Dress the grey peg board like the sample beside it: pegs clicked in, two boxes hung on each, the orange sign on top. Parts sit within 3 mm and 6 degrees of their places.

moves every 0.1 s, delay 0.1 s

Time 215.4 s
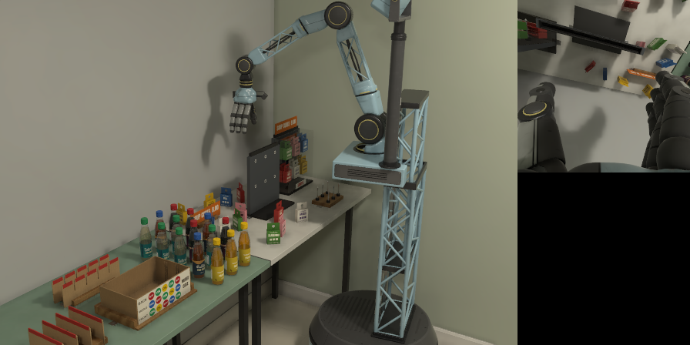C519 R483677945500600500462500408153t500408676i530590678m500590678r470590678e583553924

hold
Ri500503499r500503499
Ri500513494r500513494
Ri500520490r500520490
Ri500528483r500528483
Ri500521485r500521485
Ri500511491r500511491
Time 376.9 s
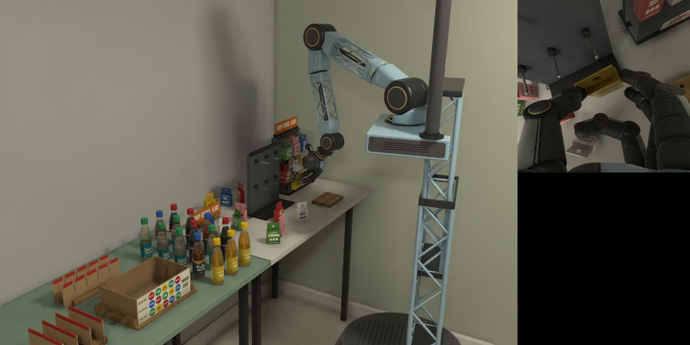C519 R546747939450577540582528550059t500463676i530531679m500545678r470474627e567584940

R486515513
R482507513499500501500
R484503510e497499497
R490502507500500500500e496499496
R495501502
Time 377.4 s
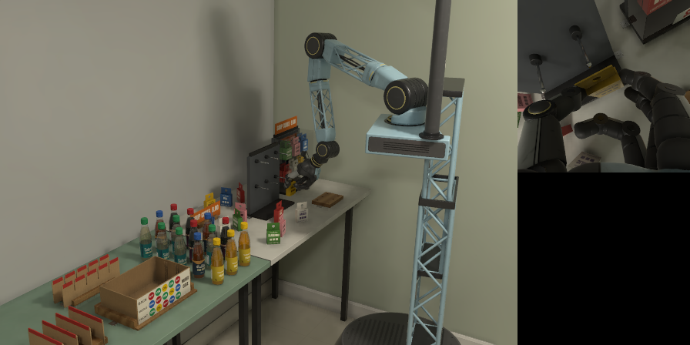C519 R539753945448576538581531549059t500463676i530531679m500545678r470474627e566588941

R498499501
R500499501
hold
hold
R498500500
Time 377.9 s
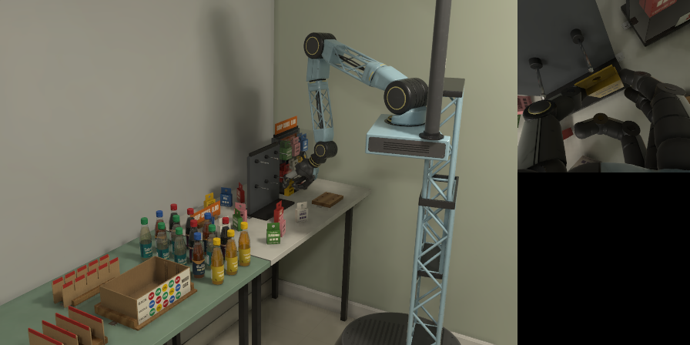C519 R538754946448576539581531549059t500463676i530531679m500545678r470474627e566588941

R496500501
R493499503
R491499504
R488500506
R486500508
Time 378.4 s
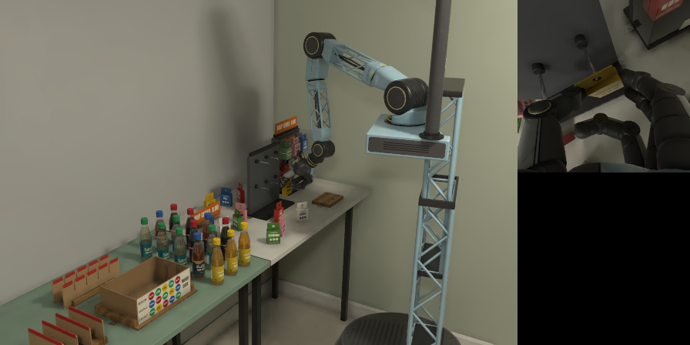C519 R534754948448576539581531549059t500463676i530531679m500545678r470474627e566587940

R484500510500499500500
R485500509
R487500509
R490501507500499500500
R494501504e498501499
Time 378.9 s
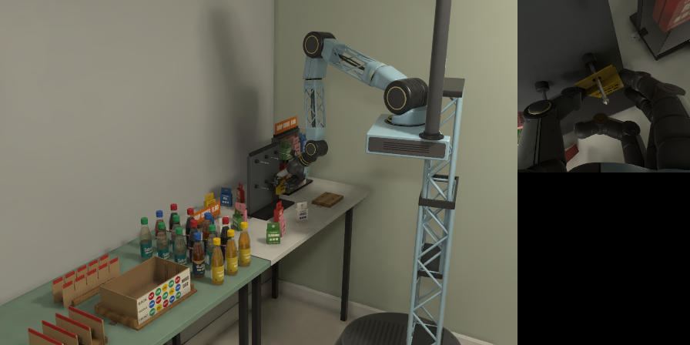C519 R526754953447576538581531550059t500463676i530531679m500545678r470474627e565586940

R498501502500499500500e499501500
Re500501500
hold
hold
hold
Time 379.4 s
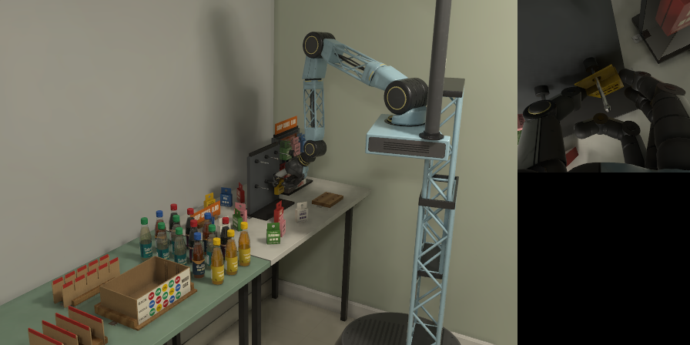C519 R526754953447576537580531551059t500463676i530531679m500545678r470474627e565587940

Rt500497500i500508500m500498500r500500496
Rt500495500
Rt500494500i500508500
Rt500496500i500505500r500501496
Rt500499500i500501500
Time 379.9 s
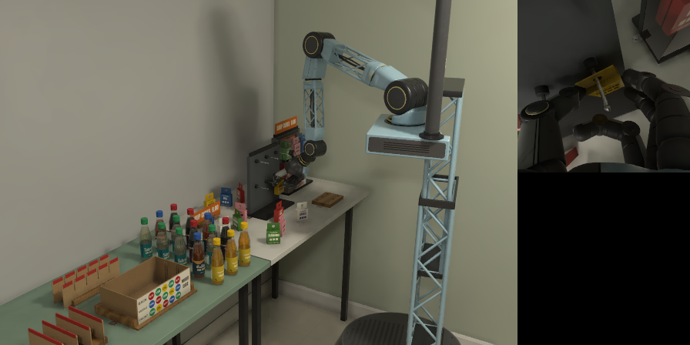C519 R526754953447576537580531551062t500458676i530539679m500543678r470474623e565587940

Rt500501500r500501497
Ri500499499
Rr500500499
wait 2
R501498499
R502496497
R508493494
